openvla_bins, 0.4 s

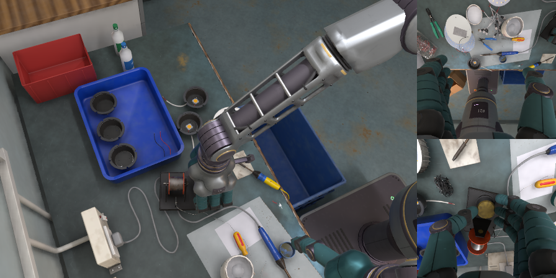R -8 148 1070, -9 42 90, 26 89 -39, 46, tips 0 -39 232, 37 36 234, 0 36 234, -37 35 234. L 262 343 749, -8 42 90, -42 -84 35, 202, tips 0 120 232, 37 -117 234, 0 -117 234, -37 -117 234. Camera 1867, 8 -42 -90

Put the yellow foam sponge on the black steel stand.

127 132 144 129 129 128 56 128 128 128 128 128 128 128 128 128 128 128 128 128 128 128 128 128 128 255 128 128 128 128 128 128 128 128 128 128 128 128
